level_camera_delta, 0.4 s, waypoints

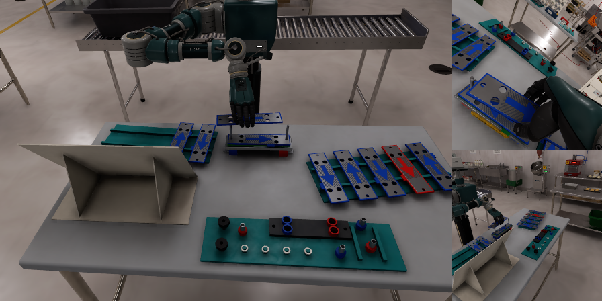R 57 605 857, 11 99 1, 5 1 -100, 51, tips 15 15 124, 21 80 125, 4 80 126, -13 80 122, -28 76 109. Base. Camera 751, -2 66 75, 100 4 0

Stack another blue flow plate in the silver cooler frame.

R536512496500513499485t501523496i500488499m500492498r501497499l500501500 B500500500
